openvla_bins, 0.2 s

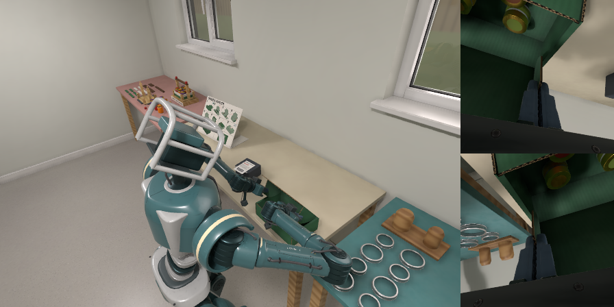R 297 274 1136, 69 27 67, -50 -49 72, 2. L 173 179 1296, 67 25 70, -62 -33 71, 2. Base. Camera 1829, -8 -83 -55

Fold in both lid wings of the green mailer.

128 132 128 132 130 123 1 126 131 129 132 130 124 0 128 128 128
